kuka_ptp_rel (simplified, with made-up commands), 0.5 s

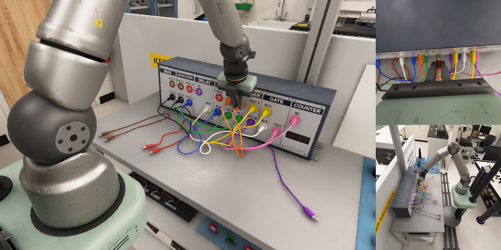R joints 3 29 -8 115 28 16 -36, 575 -72 962, 38 1 -93, 2 -100 0, 11. Torso joints 571. Base. Camera -78 -336 1306, 69 50 -53, 59 -81 1

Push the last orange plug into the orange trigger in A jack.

PTP_REL {A1 0.24, A2 1.29, A3 0.39, A4 -2.31, A5 0.16, A6 0.24, A7 0.16}
GRIP(0.2)
